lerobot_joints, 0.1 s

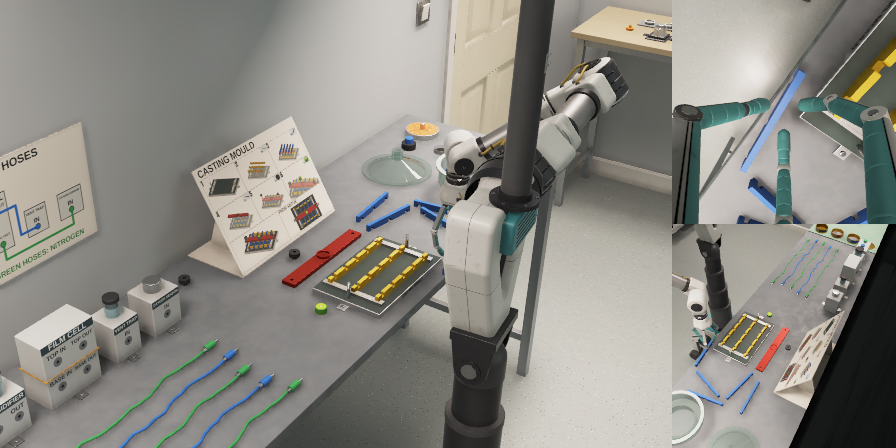R joints 42 107 -78 128 77 -55 27, 274 -543 51, 1 0 -100, 100 0 1, 36, tips 0 -24 199, 21 13 199, -21 12 199. Torso joints 500. Base. Camera -418 1357 1298, 41 -76 -51, -88 -48 0
{"j1.pos": 41.6, "j2.pos": 106.7, "j3.pos": -77.9, "j4.pos": 128.1, "j5.pos": 77.1, "j6.pos": -54.6, "j7.pos": 26.8, "grip.pos": 21, "thumb_x.pos": 0.0, "thumb_y.pos": -24.3, "thumb_z.pos": 199.3, "index_x.pos": 21.1, "index_y.pos": 12.7, "index_z.pos": 199.3, "middle_x.pos": -21.2, "middle_y.pos": 12.1, "middle_z.pos": 199.3, "t1.pos": 500.3, "forward.pos": 0.0, "left.pos": 0.0, "turn_left.pos": 0.0}

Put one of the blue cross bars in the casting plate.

{"j1.pos": 41.3, "j2.pos": 106.4, "j3.pos": -78.0, "j4.pos": 127.5, "j5.pos": 77.1, "j6.pos": -54.8, "j7.pos": 26.3, "grip.pos": 20, "thumb_x.pos": 0.0, "thumb_y.pos": -24.9, "thumb_z.pos": 199.4, "index_x.pos": 20.7, "index_y.pos": 12.7, "index_z.pos": 199.3, "middle_x.pos": -21.2, "middle_y.pos": 12.4, "middle_z.pos": 199.3, "t1.pos": 500.2, "forward.pos": -0.1, "left.pos": 0.1, "turn_left.pos": 0.0}
